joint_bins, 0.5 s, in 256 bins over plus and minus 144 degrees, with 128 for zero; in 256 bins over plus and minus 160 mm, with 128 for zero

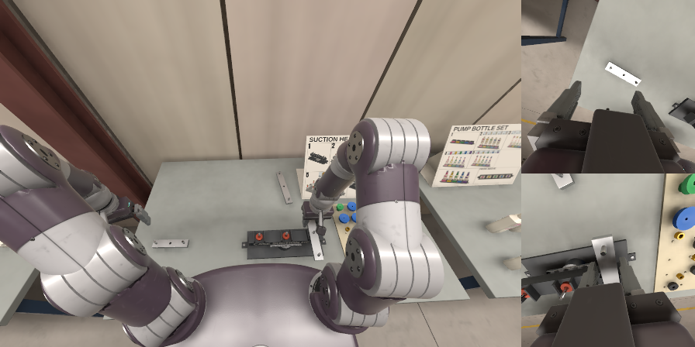R joints 5 8 37 121 1 14 -5, 316 -212 103, -1 0 -100, -1 -100 0, 40. L joints 44 17 8 121 0 35 -27, 297 412 189, -1 -1 -100, 30 -96 1, 94. Torso joints 765. Base. Camera 17 -3 785, 63 -3 -78, -5 -100 0

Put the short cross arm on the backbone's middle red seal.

128 124 125 130 128 133 128 110 128 130 130 129 128 124 140 255 128 128 128 128
